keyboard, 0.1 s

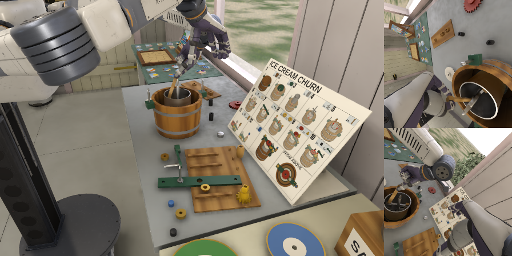R 37 229 743, 0 100 0, 68 0 74, 96, tips 15 -12 123, 21 106 124, 4 106 125, -13 107 122, -28 104 102. L -56 362 958, -68 70 -24, -9 -41 -91, 2, tips 15 -33 125, 16 -57 126, 7 -44 66, -10 -41 59, -21 -41 53. Base. Camera 1341, 0 53 85, 100 0 0

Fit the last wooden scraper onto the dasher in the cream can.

L> a2 r2 s3 i2 l1 x2
